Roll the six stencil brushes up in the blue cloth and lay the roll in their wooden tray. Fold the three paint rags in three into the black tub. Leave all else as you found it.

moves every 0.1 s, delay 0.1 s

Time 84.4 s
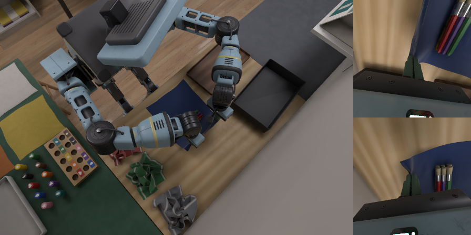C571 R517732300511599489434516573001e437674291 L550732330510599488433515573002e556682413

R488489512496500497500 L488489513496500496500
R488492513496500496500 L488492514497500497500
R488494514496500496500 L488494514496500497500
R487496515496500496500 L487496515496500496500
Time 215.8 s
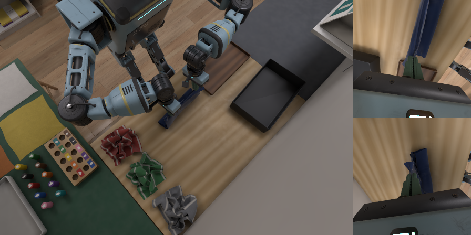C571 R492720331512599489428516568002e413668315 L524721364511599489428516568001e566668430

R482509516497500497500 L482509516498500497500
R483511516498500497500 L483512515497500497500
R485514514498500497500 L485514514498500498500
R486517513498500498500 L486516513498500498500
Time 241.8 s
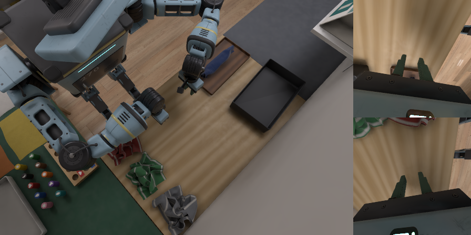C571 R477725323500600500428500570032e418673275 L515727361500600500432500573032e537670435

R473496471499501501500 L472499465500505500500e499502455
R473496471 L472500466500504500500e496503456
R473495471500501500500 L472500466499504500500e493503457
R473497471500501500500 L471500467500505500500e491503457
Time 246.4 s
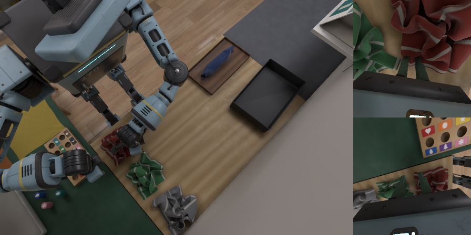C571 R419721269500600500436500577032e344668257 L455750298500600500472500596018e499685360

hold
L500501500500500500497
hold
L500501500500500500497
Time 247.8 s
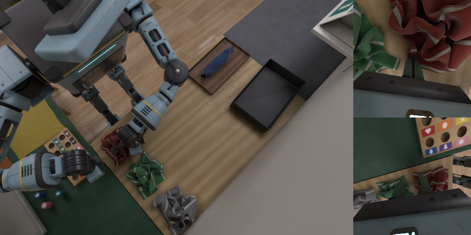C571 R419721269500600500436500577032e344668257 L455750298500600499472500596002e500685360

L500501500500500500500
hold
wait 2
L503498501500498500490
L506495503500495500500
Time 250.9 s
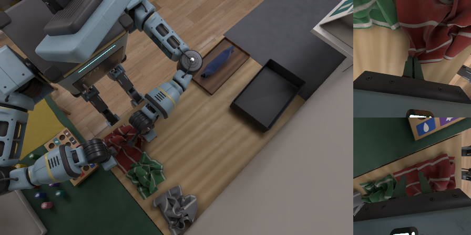C571 R428736281500600500443500582032e356675256 L467745311500600500433500574002e514684372

hold
hold
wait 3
R499500499
hold
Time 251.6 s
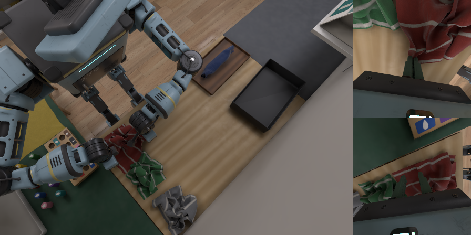C571 R428737281500600499444500583032e357676256 L467745311500600500433500574002e514684372

R500500500
hold
R501500500
R503502498500498500500
R507504495500496500500
R511506493501494500500
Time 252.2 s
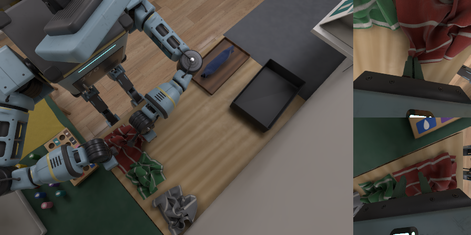C571 R429738281500600499443500582032e357676256 L467745311500600500433500574002e514684372

R513508491501493500500
R514509490500493500500
R513508491499493500500
R510506493500494500500
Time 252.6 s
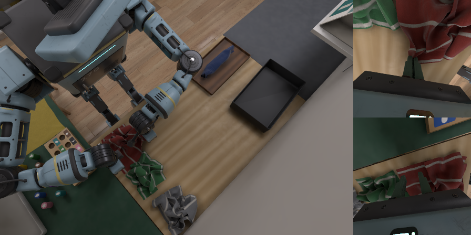C571 R433740278500600500436500577032e361677256 L467745311500600500433500574002e514684372

R507504495500496500500
R504502497
hold
hold
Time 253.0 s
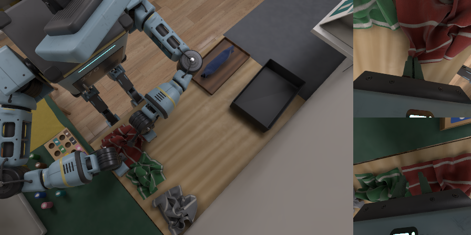C571 R438743275500600500430500572032e364678256 L467745311500600500433500574002e514684372

hold
R500504500
R500509500
R500514500
R500515500
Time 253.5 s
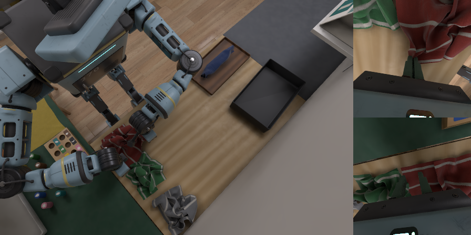C571 R438745275500600500430500572032e364679256 L467745311500600500433500574002e514684372

R500513500
R500509500
R500505500
hold
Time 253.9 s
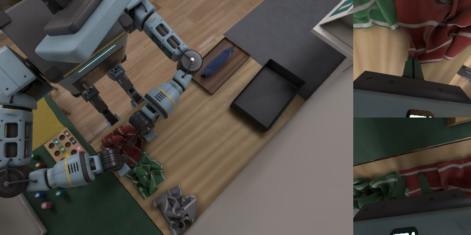C571 R438750275500600500430500572032e365682257 L467745311500600500433500574002e514684372

hold
R500502500500500500497
hold
R500502500500500500497
R500502500500500500497
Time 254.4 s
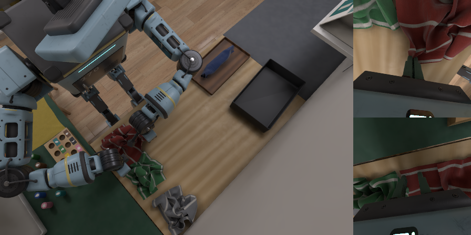C571 R438750275500600500430500572029e365682257 L467745311500600500433500574002e514684372

hold
R499502500500500500497
hold
R499502500500500500497
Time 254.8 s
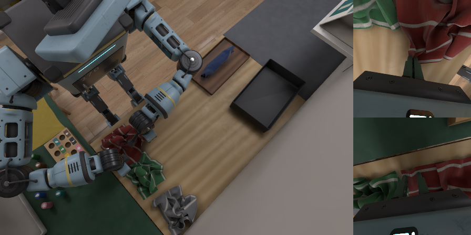C571 R438750275500600499430500572024e365682257 L467745311500600500433500574002e514684372

hold
R500502500500500500497
hold
R500502500500500500497
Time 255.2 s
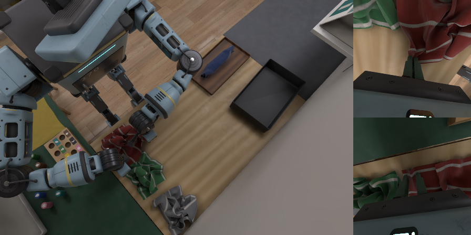C571 R438750275500600499430500572019e365682257 L467745311500600500433500574002e514684372

hold
R499502500501500500497
hold
R499502500500500500497
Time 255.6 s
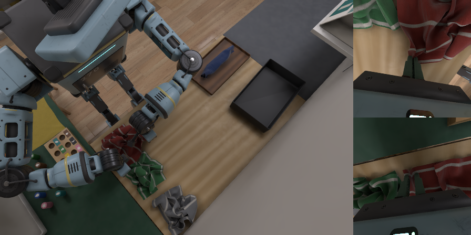C571 R438750275500600500430500572013e365682257 L467745311500600500433500574002e514684372

hold
R499502500500500500497
hold
R499502500500500501497
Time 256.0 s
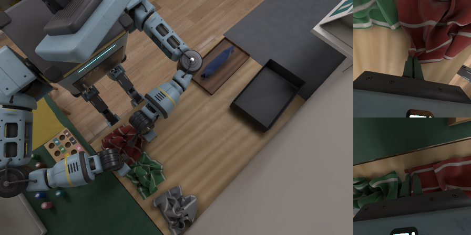C571 R438750275500600500430500572006e365682257 L467745311500600500433500574002e514684372

hold
R500502500500500500500
hold
hold
R499502500500500500506
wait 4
R499494501500500500490 L501494500
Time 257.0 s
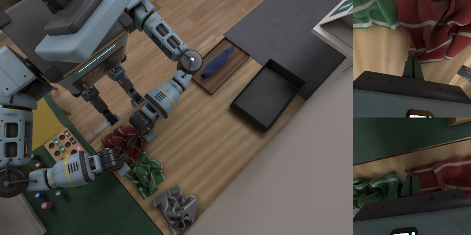C571 R438750275500600499430501572002e365682257 L467745311500600500433500574002e514684372

R498486503e497491498 L501488501499499499500e503490500
R497477506499500499500e496487498 L501481502498498498500
R497471508498500498500e496487498 L502477503498498498500
R499468507498500498500e496486497 L503475503498499499500
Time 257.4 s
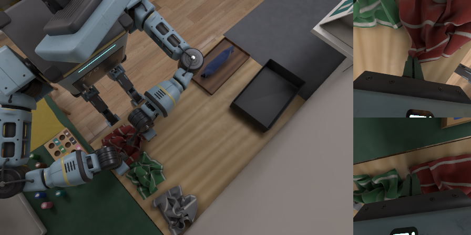C571 R437745276501600499430502571002e364679256 L467740311502600498432502573002e515680372

R502468505498500498500 L505474503498499498500
R504468504497500497500 L505473503498499497500
R505468504497500497500 L506472503497499497500
R507468504497500497500 L508472503496500497500
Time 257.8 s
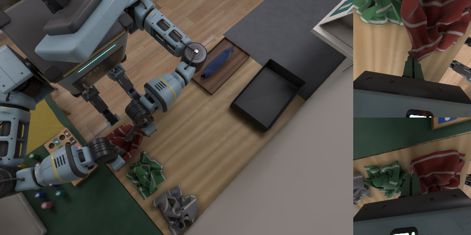C571 R437732279504600496430506571002e363673255 L468730313504600495431506572002e517674373

R508468505496500497500 L509471504497500496500
R508469506496500496500 L509471504497500496500
R508469506497500496500 L510471503497500496500
R508469506497500497500 L510471504497500497500
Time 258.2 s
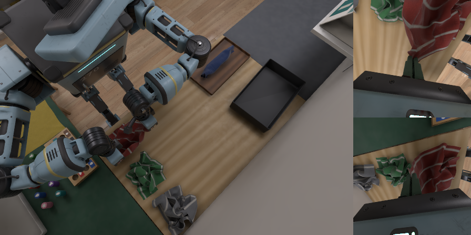C571 R440718281509599490431514571002e366667255 L472717314509599490431514571002e520667375

R508469506496500497500e510482500 L511471504496500497500e506479508
R509469506496500496500 L511471503496500496500
R509469506496500496500 L510470503496500496500
R509469505496500496500 L511470503496500496500
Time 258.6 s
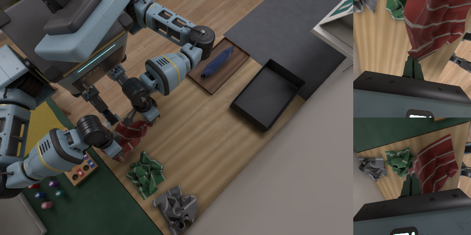C571 R444702284515597484432522570002e370660255 L477702316515597484432522570002e523658378

R510468504496500495500 L512470502495500495500
R512469502495500495500 L513470501495500495500
R513469501495500495500 L514470501495500495500
R514469500495501495500 L514470500495500495500e502476511
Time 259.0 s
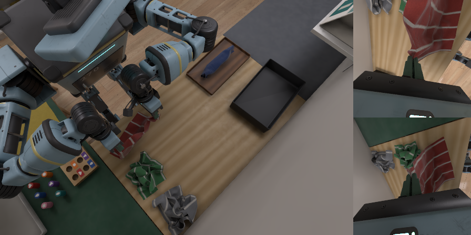C571 R448690285521595478433530568002e375653256 L481691317521595478434530568002e525651382

R515470500495500495500 L514470500495500495500e501468514
R515470499495500495500e510483504 L515470500495499495500e501473512
R514472499495500495500e509481505 L514471499495499495500e501482511
R512477499496500496500e505480505 L512476498496500496500
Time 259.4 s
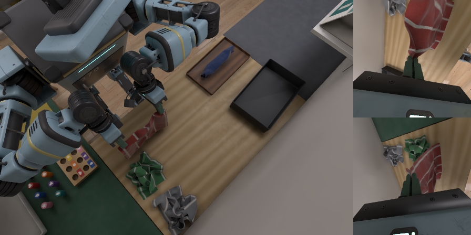C571 R455675286529591470436541565002e380646258 L488676318529591470436542565002e525640388

R509486499497500497500e500482505 L508485499498500497500
R505493499e499488503 L504492499
R501498499
L500499500499500500500
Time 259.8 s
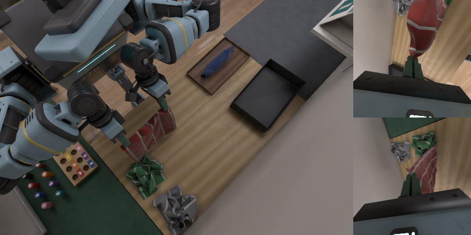C571 R459668285533588466438547563002e381639259 L492668317533588467438547563002e525636390

hold
hold
hold
hold
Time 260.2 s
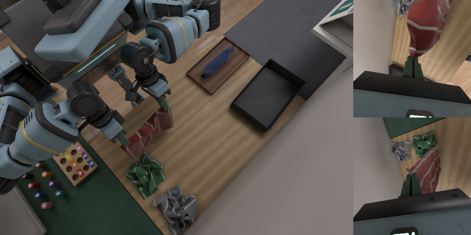C571 R459668285533588466438547563002e381639260 L492668317533588466438547563002e525636390

hold
hold
hold
hold
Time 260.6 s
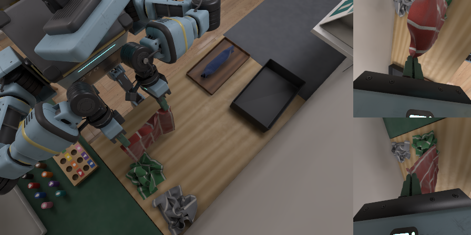C571 R459668285533588466438547563002e381639259 L492668317533588466438547563002e525636390

hold
hold
hold
hold
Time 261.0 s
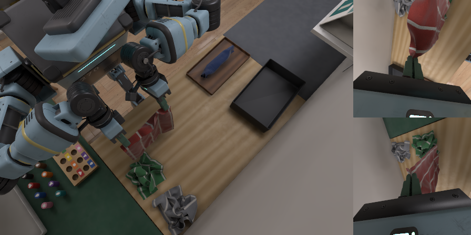C571 R459668285533588466438547563002e381639259 L492668317533588466438547563002e525636390

hold
hold
hold
hold
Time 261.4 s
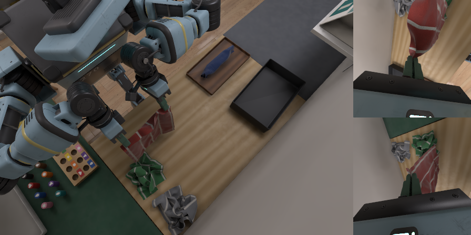C571 R459668285533588466438547563002e381639259 L492668317533588466438547563002e525636390

hold
hold
hold
hold
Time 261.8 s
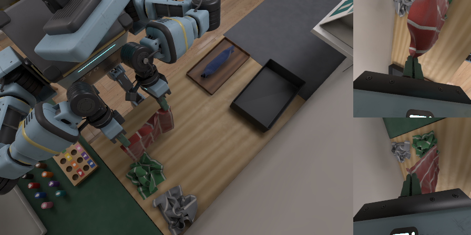C571 R459668285533588466438547563002e381639259 L492668317533588466438547563002e525636390

hold
hold
hold
hold
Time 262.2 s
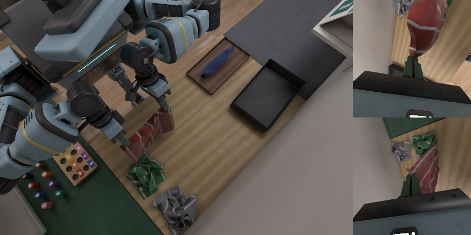C571 R459668285533588466438547563002e381639259 L492668317533588466438547563002e525636390

hold
hold
hold
hold
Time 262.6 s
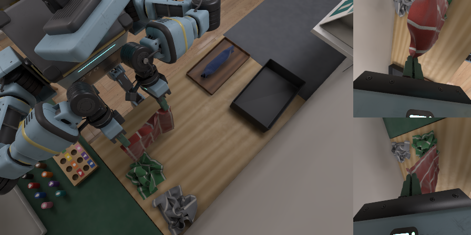C571 R459668285533588466438547563002e381639259 L492668317533588466438547563002e525636390

hold
hold
R503496500498500498500 L505496502498500498500
R507492499496500496500 L510492504496500496500
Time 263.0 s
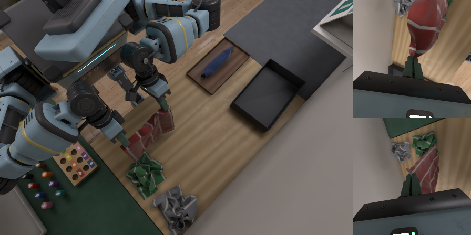C571 R459668285533588466438547563002e381639259 L492668317533588466438547563002e525636390

R510487499494500495500 L514488506494500495500
R512484499493500493500 L517485507493500493500
R513483498493500492500 L519483507493500492500
R513484498493500493500 L519483507493500493500
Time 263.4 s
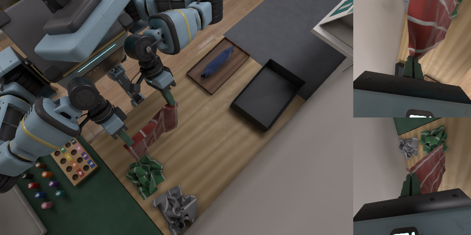C571 R464662284541581458443558558002e383636261 L498662320541581458443558558002e528635396

R510487498494500494500 L515487505494500494500
R507491499495500496500 L510491504496500496500
R503496499 L505496502498500498500
R501499499
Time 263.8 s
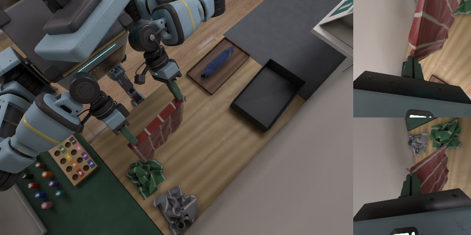C571 R467657284546575452448566553002e385634262 L504657322546575452448566554002e530634403

hold
L500500500
hold
R500500500500500499500
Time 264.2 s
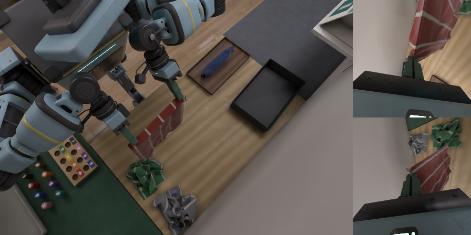C571 R468657284546574452448567553002e385634262 L504657322547574452448567553002e530634403

hold
B501503500
B501507500
B502510500
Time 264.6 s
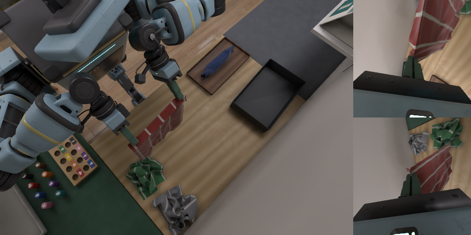C571 R468657284547574452448567553002e385634262 L504657322547574452448567553002e530634404

B502512500
B502515500
B503517500
B504520500
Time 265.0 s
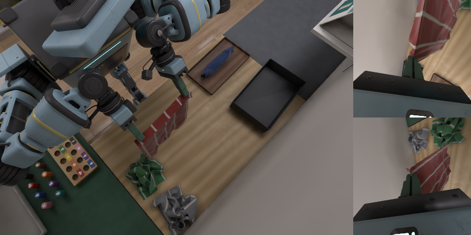C571 R473657287547574452448567553002e390634265 L510657326547574452448567553002e535634407

B504522500
B504524500
B504526500
B505528500
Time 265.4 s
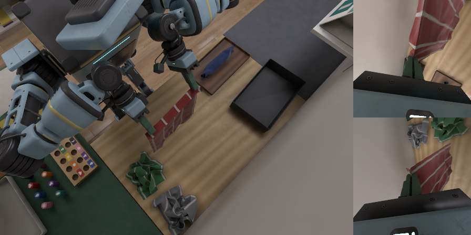C571 R482657293547574452448567553002e398634271 L518657332547574452448567553002e543634412

B505530500
B506532500
R500500500 B506534499
B506535499
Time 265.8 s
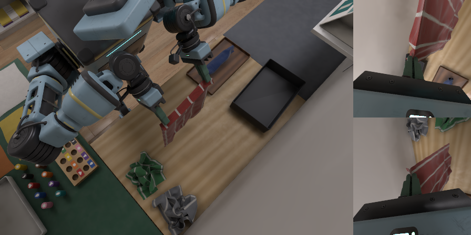C571 R493657301547574452448567553002e409634278 L529657339547574452448567553002e554634420

B506536500
B506537500
B506538500
B507538500
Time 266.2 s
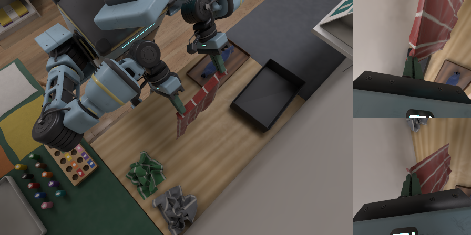C571 R504657309547574452448567553002e422634287 L541657348547574452448567553002e567634429

B507539500
B507539500
B506539500
B506539500
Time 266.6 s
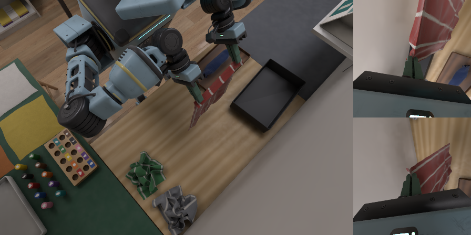C571 R521657320547574452448567553002e436634297 L557657359546574452448567553002e581634439

B507539500
B507538500
B506537500
B506537500
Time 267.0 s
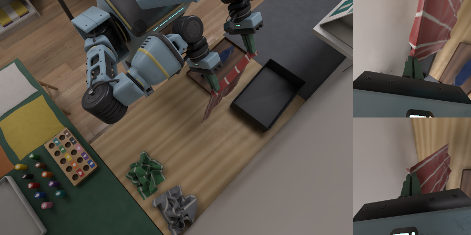C571 R535657330547574452448567553002e450634307 L572657369546574452448567553002e596634449

B506536500
B506534499
B506532499
B506531500
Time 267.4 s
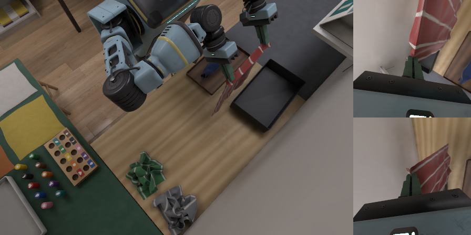C571 R548657339547574452448567553002e464634317 L585657378546574452448567553002e609634458

B505530500
B504528500
B504526500
B504523500
